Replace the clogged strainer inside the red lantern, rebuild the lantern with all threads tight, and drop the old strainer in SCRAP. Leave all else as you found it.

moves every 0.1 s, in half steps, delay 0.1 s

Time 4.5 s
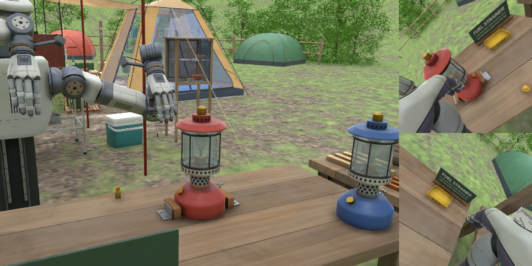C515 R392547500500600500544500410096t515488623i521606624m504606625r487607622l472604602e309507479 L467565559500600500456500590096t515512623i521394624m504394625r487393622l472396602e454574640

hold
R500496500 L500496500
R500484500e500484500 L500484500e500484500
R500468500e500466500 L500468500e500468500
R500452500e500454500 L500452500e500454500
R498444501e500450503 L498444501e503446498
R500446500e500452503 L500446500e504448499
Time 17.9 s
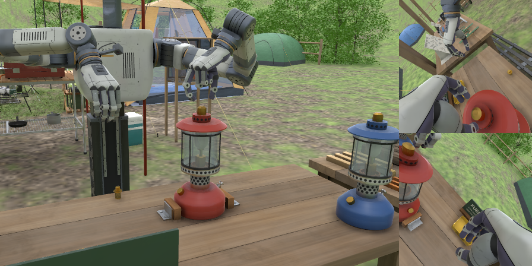C515 R442552499500600500568500427018t515531624i521563625m504563625r488564622l472566609e341510515 L504540516500600500589500545046t515484625i523423626m506423625r490460566l479461559e539528595

L498518501503500500500t500494500i500505500m500505500
L498538501
L498550501t500494500i500505500m500505500
L500544500t500495500i500506500m500505500
L500528500t500495500i500506500m500505500
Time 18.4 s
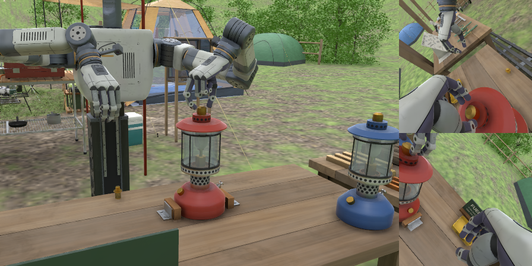C515 R442552499500600500568500427018t515531624i521563625m504563625r488564622l472566609e341510515 L504547516500600501589500545034t515478625i523429626m506428625r490460566l479461559e539532596

L500512500500498500500t500495500i500506500m500505500
Lt500495500i500506500m500505500
L498500501500500500500t500500499i500506500m500505500
Li500506499m500505500
Li500506500m500505500
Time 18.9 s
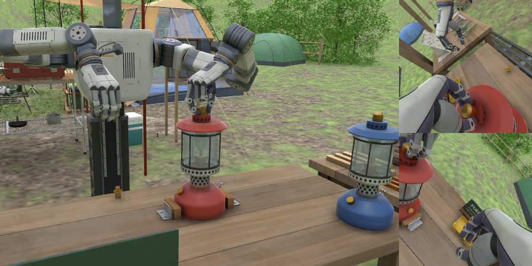C515 R442552499500600500568500427018t515531624i521563625m504563625r488564622l472566609e341510515 L504550517500600501589500546022t515474625i524438626m506437625r490460566l479461559e539534597

Li500501500m500505500
Lm500505500
Lt501492499i499505498m500502499r500500499
Lt502479495i498513496m500508496r500500497l500500498
Lt503472491i498515494m499512493
Lr500500497l500500497
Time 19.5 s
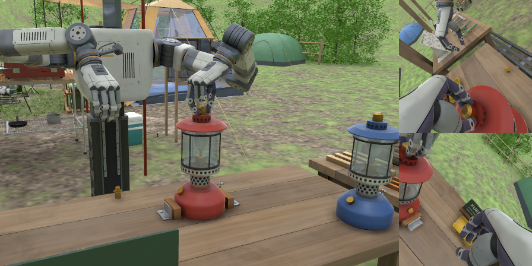C515 R442552499500600500568500427018t515531624i521563625m504563625r488564622l472566609e341510515 L503550517500600501589500546017t515473624i524442626m506441625r490460564l479460558e539534597

Lt503472490i497516494m499514493r500500497
Lt503472490r500500497l501499498
Lr500500497l501499498
L502498499500488500500
L502498499500464500500t503473491i496514494m500513494r500499497l500500498
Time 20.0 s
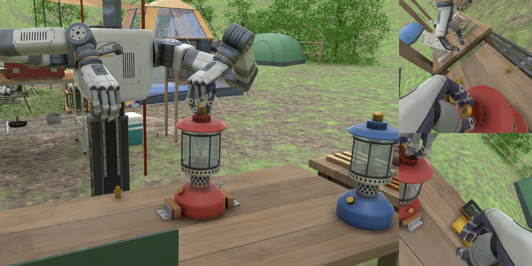C515 R442552499500600500568500427018t515531624i521563625m504563625r488564622l472566609e341510515 L503550517500600501588500548016t515473624i525443626m505441625r490460560l479459554e540534597

L502500499499446498500
L502500499499440498500t504470489i496516494m500515493l500500498
L502500499500438500500t504472490i496515494m500514493r499499498l500499498
L502500499498438501500t504473490e517492527
L503500500498438501500t504473491m499513494r500499499l500499499
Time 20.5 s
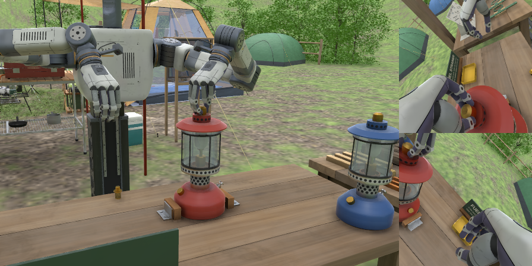C515 R442552499500600500568500427018t515531624i521563625m504563625r488564622l472566609e341510515 L503550516500600501554500584016t514473624i524443626m507441625r490459557l478459551e544534605

L503500500500438500500r500498499
L504500499500440500500
L503500500500440500500t505470488i497517493m499515492
L503500500500438500500t504473490i497515494m499513493
L503500500500438500500t505470488i496516493m499515492
